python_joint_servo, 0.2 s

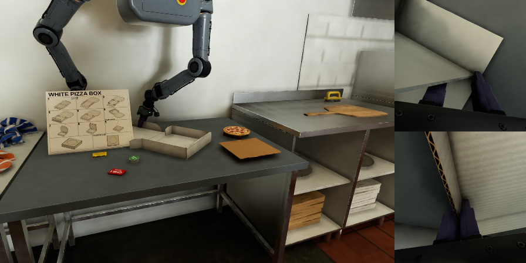R joints -11 -2 -21 76 -1 -43 -7, 363 -47 21, 33 24 -91, -47 88 6, 8. L joints 54 29 -117 62 -58 -14 40, 336 341 32, -23 27 -93, 97 2 -23, 40. Torso joints 681. Base. Camera -1005 526 461, 76 -57 -31, -59 -81 2
right.servo_j([-0.198, -0.034, -0.360, 1.324, -0.025, -0.745, -0.126])
right.gripper.move(0.008)
left.servo_j([0.935, 0.501, -2.036, 1.079, -1.008, -0.241, 0.699])
left.gripper.move(0.040)
torso.move(0.681)
base.move(0.000, 0.000, 0.000)

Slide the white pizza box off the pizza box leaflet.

right.servo_j([-0.191, -0.004, -0.382, 1.328, 0.045, -0.768, -0.153])
right.gripper.move(0.000)
left.servo_j([0.932, 0.504, -2.066, 1.058, -1.025, -0.269, 0.682])
